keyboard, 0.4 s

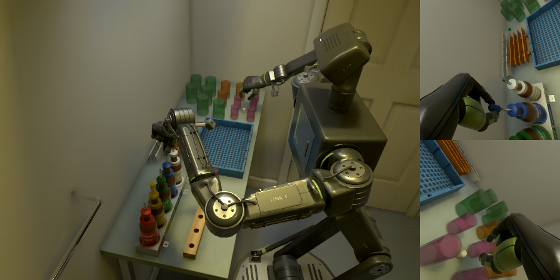R 192 929 1448, -20 92 33, -97 -23 4, 13, tips 15 27 125, 15 67 125, 6 43 74, -10 40 66, -22 39 60. L -131 768 873, -24 97 -5, 29 2 -96, 3, tips 15 -33 124, 16 -57 126, 6 -45 65, -10 -41 58, -21 -41 53. Base. Camera 1021, 1 64 77, 100 -2 0

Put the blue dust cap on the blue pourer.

L> a1 f12 w1 i2 x3
